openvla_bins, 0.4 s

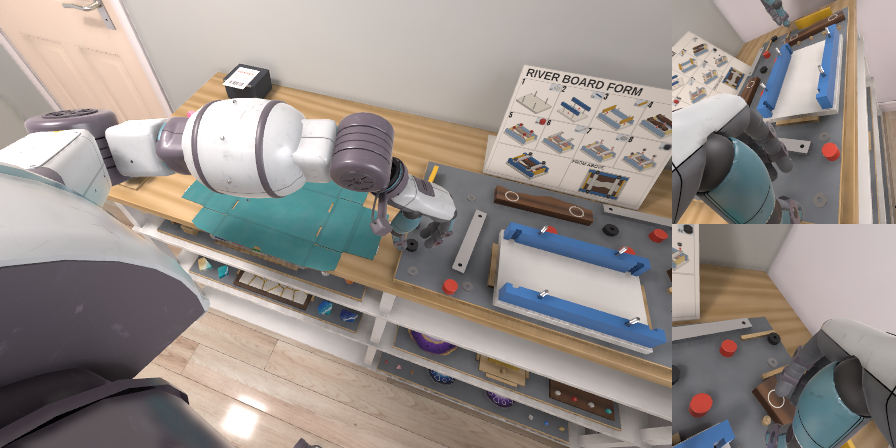R 684 71 617, 0 58 81, 96 -23 16, 33, tips 22 31 153, 30 85 155, 6 85 155. L 153 31 630, 0 58 81, -98 17 -13, 33, tips 21 -32 153, 30 -85 155, 6 -85 154. Base. Camera 674, 0 -59 -81

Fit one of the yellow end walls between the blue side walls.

170 147 119 129 162 175 72 128 128 128 128 128 128 128 128 128 128 128 128 128 128 128 70 128 128 128 128 128 128 128 128 128 128 128 128
